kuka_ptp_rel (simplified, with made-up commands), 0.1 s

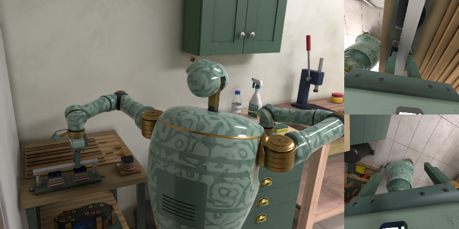R joints 114 37 -101 118 -113 98 -130, 432 -129 936, 0 0 -100, 0 -100 0, 110. L joints 108 58 81 128 -59 -107 -8, -70 521 946, -5 2 -100, 57 82 -1, 25. Torso joints 249. Base. Camera -859 -369 1564, 83 46 -33, 49 -87 2

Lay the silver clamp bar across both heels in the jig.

L: PTP_REL {A1 -0.03, A2 0.07, A3 0.24, A4 -0.07, A5 0.05, A6 0.19, A7 -0.17}
L: GRIP(13.4)
